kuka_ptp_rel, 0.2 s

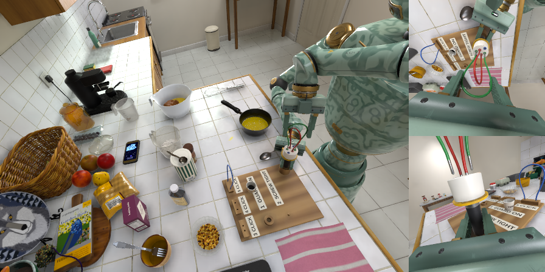R joints 51 20 -82 103 -36 -28 -83, 467 126 75, 57 82 0, 82 -57 0, 23. L joints 142 12 -121 100 147 -105 169, 458 115 249, 20 39 -90, -90 44 -1, 60. Torso joints 342. Base. Camera 761 453 736, -3 -66 -75, -96 22 -16

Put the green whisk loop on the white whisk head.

R: GRIP(0.0)
L: PTP_REL {A1 -0.34, A2 0.21, A3 0.00, A4 0.70, A5 -1.06, A6 0.84, A7 0.44}
L: GRIP(49.6)
